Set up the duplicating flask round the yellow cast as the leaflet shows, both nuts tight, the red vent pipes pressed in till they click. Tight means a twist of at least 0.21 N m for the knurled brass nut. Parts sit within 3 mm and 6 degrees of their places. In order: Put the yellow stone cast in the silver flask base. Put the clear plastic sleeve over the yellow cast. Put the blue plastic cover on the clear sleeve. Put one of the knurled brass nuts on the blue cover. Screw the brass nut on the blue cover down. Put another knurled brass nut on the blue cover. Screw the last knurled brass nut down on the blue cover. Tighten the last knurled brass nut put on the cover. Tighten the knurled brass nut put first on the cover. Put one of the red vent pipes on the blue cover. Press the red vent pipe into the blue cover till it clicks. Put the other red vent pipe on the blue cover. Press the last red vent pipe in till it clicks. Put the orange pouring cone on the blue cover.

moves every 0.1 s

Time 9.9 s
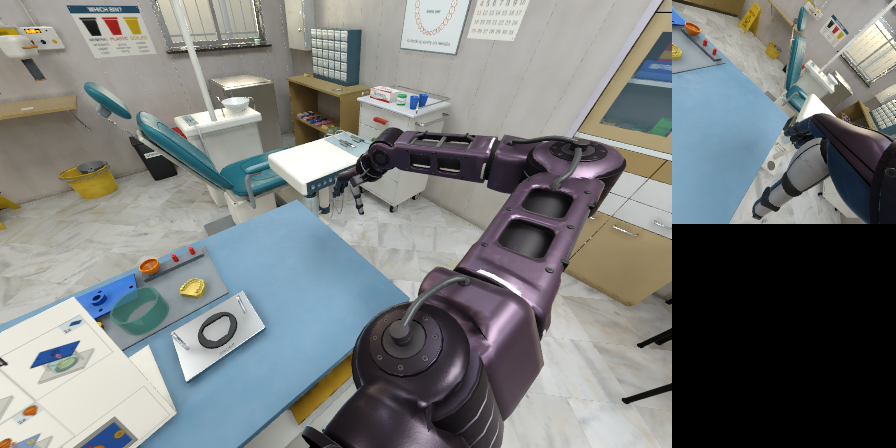C541 R508590381500600500436500577080t513490603i518589604m503590605r489590602l476588586e573536319 E443541

B525537582
B525537581
B523535578
B521532571
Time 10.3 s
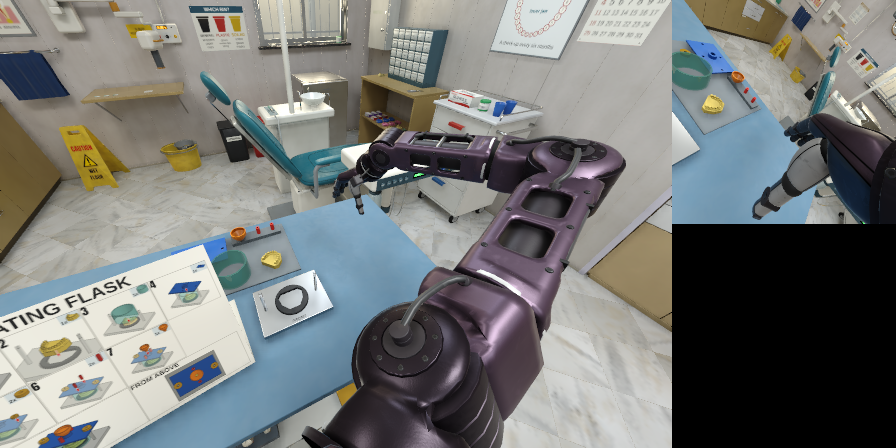C541 R508590381500600500436500577080t513490603i518589604m503590605r489590602l476588586e573536319 E443541

B520529564
B518525557
B515521548
B511516537
